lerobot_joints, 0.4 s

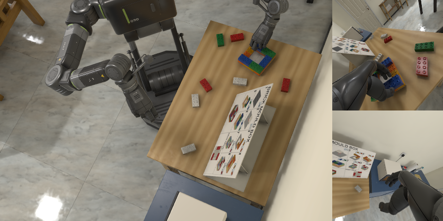R joints 96 28 -62 96 69 -96 46, 509 -81 448, 0 0 -100, 97 26 0, 54, tips 15 12 124, 23 81 125, 6 81 125, -10 40 66, -22 39 59. L joints -47 50 40 103 98 -73 -78, 202 476 63, -1 0 -100, -56 83 0, 30, tips 15 -24 124, 24 -68 125, 6 -68 125, -10 -40 66, -22 -39 60. Torso joints 354. Base. Camera 1061 42 1801, -36 -4 -93, 27 95 -15
{"right_j1.pos": 95.8, "right_j2.pos": 28.5, "right_j3.pos": -62.3, "right_j4.pos": 95.6, "right_j5.pos": 68.6, "right_j6.pos": -95.6, "right_j7.pos": 46.1, "right_grip.pos": 57, "right_thumb_x.pos": 14.8, "right_thumb_y.pos": 12.0, "right_thumb_z.pos": 124.3, "right_index_x.pos": 23.5, "right_index_y.pos": 81.3, "right_index_z.pos": 125.1, "right_middle_x.pos": 5.8, "right_middle_y.pos": 81.3, "right_middle_z.pos": 125.3, "right_ring_x.pos": -9.8, "right_ring_y.pos": 40.2, "right_ring_z.pos": 66.0, "right_little_x.pos": -21.6, "right_little_y.pos": 39.4, "right_little_z.pos": 59.4, "left_j1.pos": -47.4, "left_j2.pos": 49.7, "left_j3.pos": 40.5, "left_j4.pos": 102.9, "left_j5.pos": 97.8, "left_j6.pos": -72.6, "left_j7.pos": -78.3, "left_grip.pos": 31, "left_thumb_x.pos": 14.8, "left_thumb_y.pos": -23.5, "left_thumb_z.pos": 124.2, "left_index_x.pos": 23.7, "left_index_y.pos": -68.1, "left_index_z.pos": 125.4, "left_middle_x.pos": 6.3, "left_middle_y.pos": -68.1, "left_middle_z.pos": 125.1, "left_ring_x.pos": -9.6, "left_ring_y.pos": -40.0, "left_ring_z.pos": 66.0, "left_little_x.pos": -21.7, "left_little_y.pos": -39.2, "left_little_z.pos": 59.7, "t1.pos": 353.6, "forward.pos": 0.0, "left.pos": 0.0, "turn_left.pos": 0.0}

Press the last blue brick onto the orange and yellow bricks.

{"right_j1.pos": 95.8, "right_j2.pos": 28.5, "right_j3.pos": -62.3, "right_j4.pos": 95.6, "right_j5.pos": 68.6, "right_j6.pos": -95.6, "right_j7.pos": 46.1, "right_grip.pos": 56, "right_thumb_x.pos": 15.3, "right_thumb_y.pos": 11.8, "right_thumb_z.pos": 124.2, "right_index_x.pos": 23.5, "right_index_y.pos": 81.5, "right_index_z.pos": 125.1, "right_middle_x.pos": 6.1, "right_middle_y.pos": 81.0, "right_middle_z.pos": 125.0, "right_ring_x.pos": -9.9, "right_ring_y.pos": 40.2, "right_ring_z.pos": 65.8, "right_little_x.pos": -21.7, "right_little_y.pos": 39.5, "right_little_z.pos": 59.3, "left_j1.pos": -47.7, "left_j2.pos": 49.6, "left_j3.pos": 41.1, "left_j4.pos": 103.2, "left_j5.pos": 97.9, "left_j6.pos": -72.9, "left_j7.pos": -78.0, "left_grip.pos": 16, "left_thumb_x.pos": 14.9, "left_thumb_y.pos": -30.0, "left_thumb_z.pos": 124.2, "left_index_x.pos": 23.7, "left_index_y.pos": -59.7, "left_index_z.pos": 125.4, "left_middle_x.pos": 6.3, "left_middle_y.pos": -59.7, "left_middle_z.pos": 125.1, "left_ring_x.pos": -9.7, "left_ring_y.pos": -39.9, "left_ring_z.pos": 66.0, "left_little_x.pos": -21.5, "left_little_y.pos": -39.2, "left_little_z.pos": 59.8, "t1.pos": 353.6, "forward.pos": -0.1, "left.pos": -0.1, "turn_left.pos": 0.0}
